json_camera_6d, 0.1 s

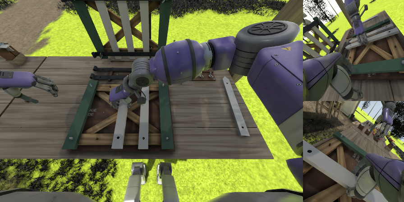R -135 24 480, -1 50 86, -100 1 -2, 35, tips 15 22 124, 21 72 125, 4 72 125, -13 72 122. L -429 -16 405, 0 50 87, -87 43 -24, 55, tips 15 -12 125, 21 -81 126, 4 -82 126, -12 -82 122. Base. Head 0 60. Camera 1334, 0 -50 -87
{"right": {"position": [-0.135, 0.024, 0.480], "rotation": [0.022, 0.864, -0.503, -1.000, 0.014, -0.019], "gripper": 0.035, "thumb": [0.015, 0.022, 0.124], "index": [0.021, 0.072, 0.125], "middle": [0.004, 0.072, 0.125], "ring": [-0.013, 0.072, 0.122]}, "left": {"position": [-0.429, -0.016, 0.405], "rotation": [0.496, 0.753, -0.432, -0.868, 0.432, -0.243], "gripper": 0.055, "thumb": [0.015, -0.012, 0.125], "index": [0.021, -0.081, 0.126], "middle": [0.004, -0.082, 0.126], "ring": [-0.012, -0.082, 0.122]}, "base": [0.000, 0.000, 0.000], "head": [0.002, 1.052]}

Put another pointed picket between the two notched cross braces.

{"right": {"position": [-0.134, 0.026, 0.485], "rotation": [0.017, 0.862, -0.506, -1.000, 0.008, -0.020], "gripper": 0.020, "thumb": [0.016, 0.046, 0.117], "index": [0.021, 0.057, 0.121], "middle": [0.004, 0.065, 0.123], "ring": [-0.013, 0.069, 0.121]}, "left": {"position": [-0.429, -0.016, 0.405], "rotation": [0.496, 0.753, -0.432, -0.868, 0.432, -0.243], "gripper": 0.055, "thumb": [0.015, -0.011, 0.125], "index": [0.021, -0.082, 0.126], "middle": [0.004, -0.082, 0.126], "ring": [-0.012, -0.083, 0.122]}, "base": [0.000, 0.000, 0.000], "head": [0.002, 1.049]}
